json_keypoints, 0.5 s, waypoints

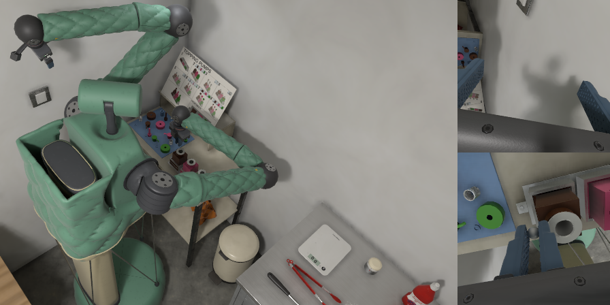R 488 113 144, 0 0 -100, 0 -100 0, 13. L 8 364 749, 23 51 -83, -12 86 50, 110. Base. Camera -418 -879 1713, 52 38 -76, 72 -68 15
{"right": {"points": [488.2, 112.7, 264.2, 488.3, 129.7, 144.3, 488.2, 96.8, 144.1]}, "left": {"points": [-20.3, 302.9, 847.9, -0.2, 420.1, 780.9, 15.3, 308.3, 716.3]}, "base": [0.0, 0.0, 0.000]}

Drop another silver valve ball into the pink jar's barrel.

{"right": {"points": [476.5, 4.5, 274.6, 476.2, 20.1, 154.6, 476.2, -10.8, 154.6]}, "left": {"points": [-20.5, 300.4, 848.7, -0.4, 417.6, 781.7, 15.1, 305.9, 717.0]}, "base": [0.0, 0.2, 0.000]}
